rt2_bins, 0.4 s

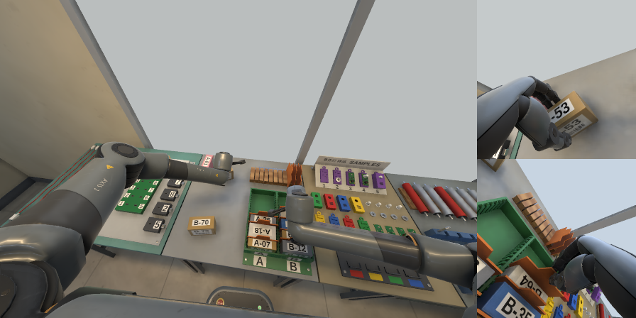R 460 -199 140, 1 -35 -94, 100 -1 1, 0, tips 16 41 123, 24 54 125, 6 54 124, -14 43 56. L 662 138 70, 0 1 -100, -90 -44 -1, 56, tips 17 -10 124, 27 -83 125, 6 -83 124, -13 -41 66. Base. Camera 130 7 742, 68 6 -73, 9 -100 0

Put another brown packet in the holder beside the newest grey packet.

0 127 124 116 141 126 126 254 128 128 128 128 128 128 128 128 128 128 128 128 128 128 127 128 128 128 136 128 123 128 128 133 128 128 133 128 128 128 128 128 128 128
